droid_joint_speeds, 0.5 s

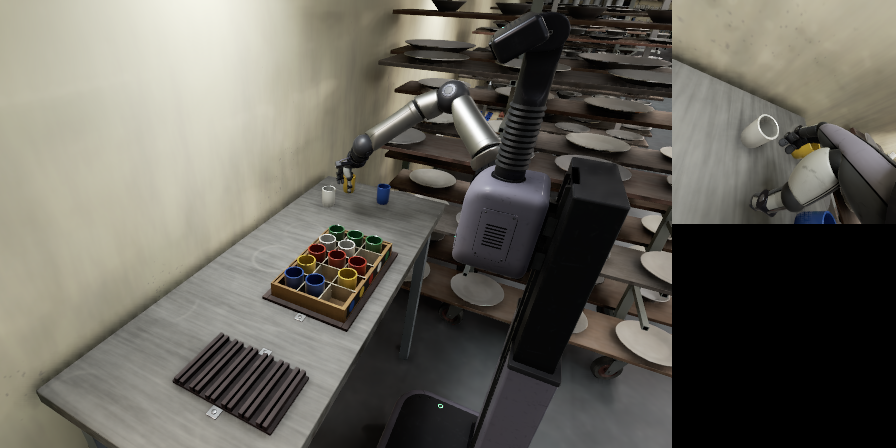R joints 137 34 15 97 -97 -44 96, 567 -302 110, 0 0 -100, 76 -65 0, 62, tips 13 2 104, 20 77 105, 5 77 105, -8 34 55. Torso joints 769. Base. Camera 37 860 696, 37 -78 -50, -89 -45 4

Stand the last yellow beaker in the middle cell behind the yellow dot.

[-0.40, 0.27, 0.17, -0.91, 0.54, 0.18, -1.18, 0.23, 0.000, 0.000, 0.000, 0.000, 0.000, 0.000, 0.000, 0.000, 0.000, 0.000, 0.000, 0.000, 0.000, 0.000, 0.000, 0.000]
